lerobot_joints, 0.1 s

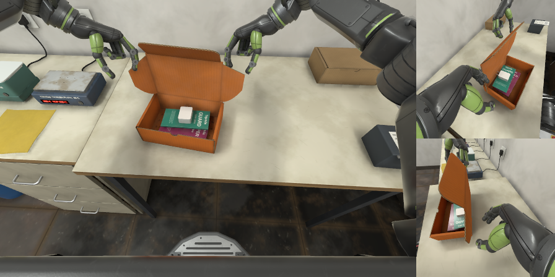R joints 95 24 -91 50 129 -76 -18, 580 -90 190, -44 22 -87, 62 78 -11, 49, tips 15 15 124, 24 79 125, 7 79 125, -10 40 66, -21 39 59. L joints 105 45 -106 61 141 -76 -26, 544 236 202, -41 -27 -87, -67 73 9, 49, tips 15 -14 124, 24 -76 125, 5 -81 125, -10 -40 66, -21 -39 59. Torso joints 407. Base. Head 0 55. Camera 94 0 515, 57 0 -82, 0 -100 0
{"right_j1.pos": 95.4, "right_j2.pos": 24.1, "right_j3.pos": -90.7, "right_j4.pos": 49.6, "right_j5.pos": 128.7, "right_j6.pos": -76.1, "right_j7.pos": -18.0, "right_grip.pos": 51, "right_thumb_x.pos": 14.9, "right_thumb_y.pos": 14.7, "right_thumb_z.pos": 124.3, "right_index_x.pos": 23.8, "right_index_y.pos": 79.0, "right_index_z.pos": 125.3, "right_middle_x.pos": 6.7, "right_middle_y.pos": 79.3, "right_middle_z.pos": 125.4, "right_ring_x.pos": -9.8, "right_ring_y.pos": 40.2, "right_ring_z.pos": 66.1, "right_little_x.pos": -20.9, "right_little_y.pos": 38.8, "right_little_z.pos": 59.3, "left_j1.pos": 104.8, "left_j2.pos": 44.9, "left_j3.pos": -105.9, "left_j4.pos": 61.1, "left_j5.pos": 140.7, "left_j6.pos": -76.1, "left_j7.pos": -26.5, "left_grip.pos": 52, "left_thumb_x.pos": 14.8, "left_thumb_y.pos": -14.1, "left_thumb_z.pos": 123.9, "left_index_x.pos": 24.1, "left_index_y.pos": -76.1, "left_index_z.pos": 125.2, "left_middle_x.pos": 5.2, "left_middle_y.pos": -81.1, "left_middle_z.pos": 124.8, "left_ring_x.pos": -9.8, "left_ring_y.pos": -39.9, "left_ring_z.pos": 65.7, "left_little_x.pos": -21.0, "left_little_y.pos": -39.4, "left_little_z.pos": 59.4, "t1.pos": 406.5, "forward.pos": 0.0, "left.pos": 0.0, "turn_left.pos": 0.0, "pan.pos": 0.0, "tilt.pos": 55.0}

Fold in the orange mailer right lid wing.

{"right_j1.pos": 95.4, "right_j2.pos": 24.0, "right_j3.pos": -90.7, "right_j4.pos": 49.5, "right_j5.pos": 128.7, "right_j6.pos": -76.1, "right_j7.pos": -18.0, "right_grip.pos": 52, "right_thumb_x.pos": 14.4, "right_thumb_y.pos": 14.6, "right_thumb_z.pos": 124.3, "right_index_x.pos": 23.7, "right_index_y.pos": 78.9, "right_index_z.pos": 125.2, "right_middle_x.pos": 6.7, "right_middle_y.pos": 79.4, "right_middle_z.pos": 125.4, "right_ring_x.pos": -9.8, "right_ring_y.pos": 40.2, "right_ring_z.pos": 65.3, "right_little_x.pos": -21.3, "right_little_y.pos": 38.9, "right_little_z.pos": 58.6, "left_j1.pos": 105.3, "left_j2.pos": 45.2, "left_j3.pos": -106.4, "left_j4.pos": 62.0, "left_j5.pos": 139.9, "left_j6.pos": -76.5, "left_j7.pos": -24.8, "left_grip.pos": 49, "left_thumb_x.pos": 14.9, "left_thumb_y.pos": -14.1, "left_thumb_z.pos": 123.9, "left_index_x.pos": 17.2, "left_index_y.pos": -83.4, "left_index_z.pos": 125.2, "left_middle_x.pos": 8.8, "left_middle_y.pos": -70.7, "left_middle_z.pos": 123.1, "left_ring_x.pos": -9.8, "left_ring_y.pos": -39.9, "left_ring_z.pos": 65.2, "left_little_x.pos": -21.6, "left_little_y.pos": -39.4, "left_little_z.pos": 58.9, "t1.pos": 406.3, "forward.pos": 0.0, "left.pos": -0.1, "turn_left.pos": 0.0, "pan.pos": -0.1, "tilt.pos": 54.9}
